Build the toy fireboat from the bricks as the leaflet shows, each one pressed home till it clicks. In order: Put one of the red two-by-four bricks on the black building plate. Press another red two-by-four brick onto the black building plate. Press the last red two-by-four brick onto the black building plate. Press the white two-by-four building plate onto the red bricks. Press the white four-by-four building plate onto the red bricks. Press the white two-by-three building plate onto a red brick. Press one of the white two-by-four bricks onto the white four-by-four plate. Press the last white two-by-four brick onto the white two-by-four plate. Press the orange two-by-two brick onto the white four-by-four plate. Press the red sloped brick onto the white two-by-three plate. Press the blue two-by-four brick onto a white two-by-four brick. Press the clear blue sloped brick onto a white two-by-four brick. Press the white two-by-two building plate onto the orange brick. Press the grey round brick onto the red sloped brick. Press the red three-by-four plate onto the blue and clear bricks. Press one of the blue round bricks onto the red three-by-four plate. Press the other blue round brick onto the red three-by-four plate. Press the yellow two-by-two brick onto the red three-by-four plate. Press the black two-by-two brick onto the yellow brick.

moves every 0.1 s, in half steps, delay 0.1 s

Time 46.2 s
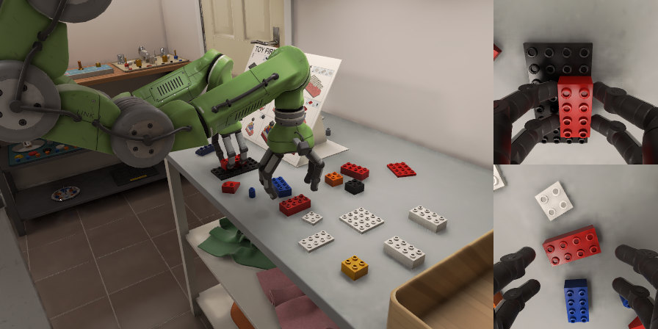C526 R519605433500600500404500473076t518454646i518546646m482546646r482454646e453553392 L483612486507600503452500588028t519522646i518477645m482478646r482523646e406567465

R498498498500466500500 L498496500t500502500i500498501m500498500r500501500
R498498498500474500500 L498496500t500507500i500493500m500493500r500507500
R498498500500482500500 L498494498t500507501i500491501m500493501r500507501
L498492498i500494501
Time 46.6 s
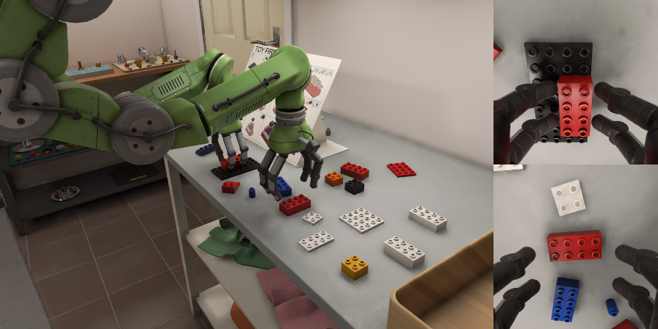C526 R519605433500600500412500452076t518454646i518546646m482546646r482454646e453551392 L483612486506600503452500588037t519527646i518473646m482474646r482526646e407566465

L498488500i500498501
L498476500t500501500
L496464503500502500500t500503500i500499500m500497500r500503500
L485470523500518502500t500509500i500493500m500491500r500508500
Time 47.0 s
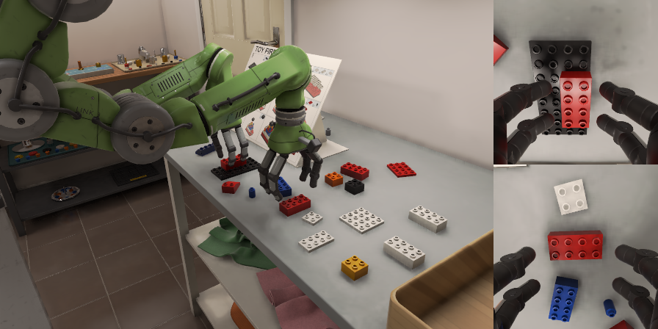C526 R519605433500600500413500450076t518454646i518546646m482546646r482454646e454551392 L484608486507600503452500588045t519530647i518469647m482470647r482530647e407565465

L475482545498536502500t500513500i500487500m500486500r500514500
L469492560498548502500t500513500i500487500m500487500r500513500
L466498566500554502500r500509500
L464498568500556502500
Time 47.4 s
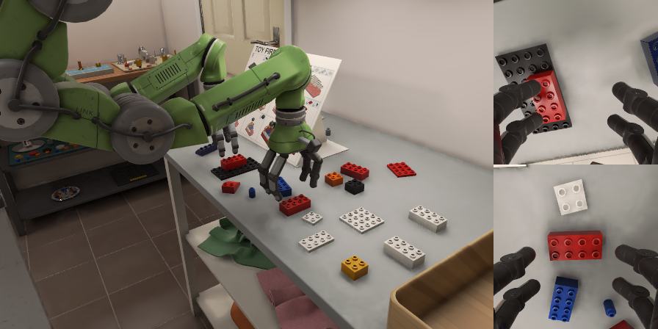C526 R519605433500600500413500450076t518454646i518546646m482546646r482454646e454551392 L478604497506600501479500598070t519544647i518457647m482457647r482543647e406563468

L462498567501554504500
L462498567503554504500i500499500
L464498568502556502500
L464500568502556502500
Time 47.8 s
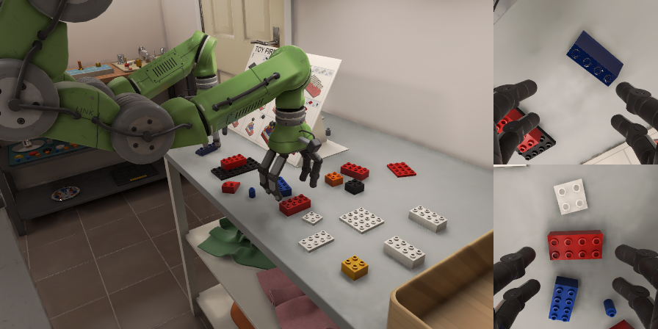C526 R519605433500600500413500450076t518454646i518546646m482546646r482454646e454551392 L471604512504600499521500598075t519546647i518455647m482455647r482546647e404560474

L464498568502554502500
L464498566503554504500
L464500566503556504500
L464500566504556501500
